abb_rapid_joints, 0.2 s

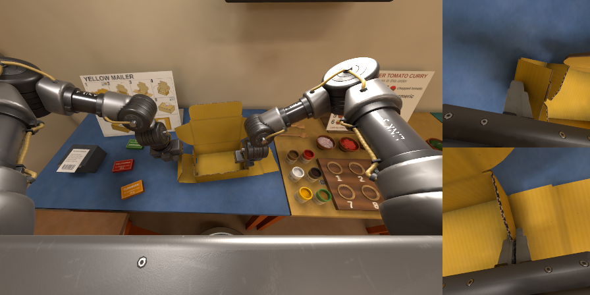R joints 92 11 -125 112 -57 -31 0, 482 -105 17, 34 4 -94, 13 -99 0, 3. L joints 95 32 -116 122 -62 -18 3, 459 199 73, 19 -9 -98, 12 -99 11, 0. Torso joints 740. Base. Head 0 54. Camera 118 1 626, 58 0 -81, 0 -100 0
T_ROB_R: MoveAbsJ [91.7,10.9,-125.1,112.2,-56.7,-30.8,-0.2], vmax, fine, tool0;
T_ROB_R: g_MoveTo 2.6;
T_ROB_L: MoveAbsJ [95.3,32.1,-115.9,121.9,-62.3,-18.4,3.4], vmax, fine, tool0;
T_ROB_L: g_MoveTo 0.0;
Set_torso [739.8];
Set_base [0.0,0.0,0.0];
Set_head [0.1,54.5];

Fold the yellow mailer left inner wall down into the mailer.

T_ROB_R: MoveAbsJ [90.5,10.9,-125.5,110.5,-55.6,-31.2,-1.9], vmax, fine, tool0;
T_ROB_R: g_MoveTo 0.3;
T_ROB_L: MoveAbsJ [98.3,21.7,-116.7,124.6,-70.0,-22.8,18.4], vmax, fine, tool0;
T_ROB_L: g_MoveTo 0.1;
Set_torso [738.8];
